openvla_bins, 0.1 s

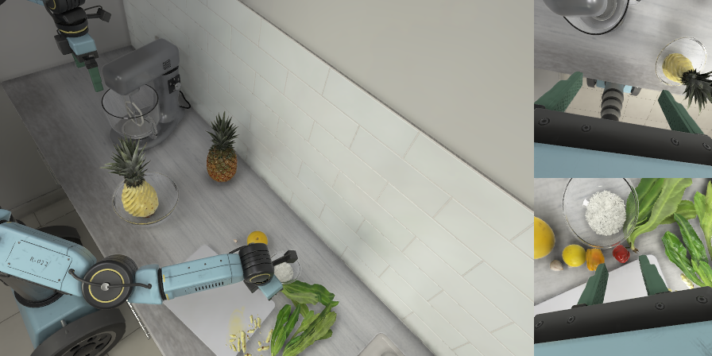R -3 290 954, 10 49 86, 61 65 -44, 46. L -470 -273 921, -12 62 78, 62 65 -43, 110. Camera 1763, 12 -62 -78

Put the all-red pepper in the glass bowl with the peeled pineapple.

129 130 133 128 128 128 99 128 128 128 128 128 128 255
